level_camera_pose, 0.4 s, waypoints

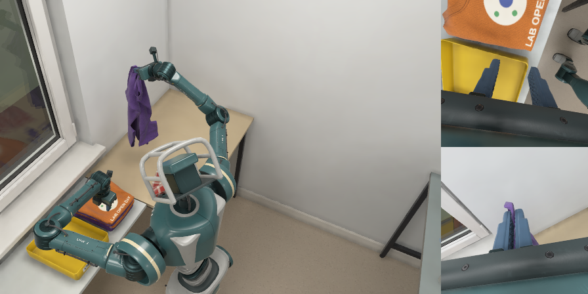R -292 1040 1510, -68 42 60, 67 3 74, 5. L -402 1437 1058, -11 98 15, 90 16 -41, 44. Base. Camera 1649, 5 70 71, 100 -7 0
R427760628432542560567503574005 L399859514489598515590516459044 B500500500

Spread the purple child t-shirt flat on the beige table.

R428752628432538563569504572006
